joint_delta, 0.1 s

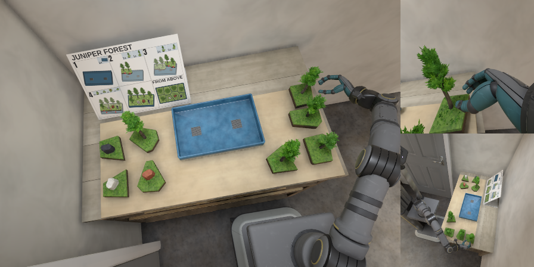R joints 32 62 -10 61 87 62 -47, 629 -205 108, 28 78 -55, 95 -33 3, 27, tips 13 20 105, 18 59 105, 3 60 106. Torso joints 499. Base. Camera 181 282 961, 37 1 -93, -15 -99 -7

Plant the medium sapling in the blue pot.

R490514502489498487518501t499499500i500500500m500500500
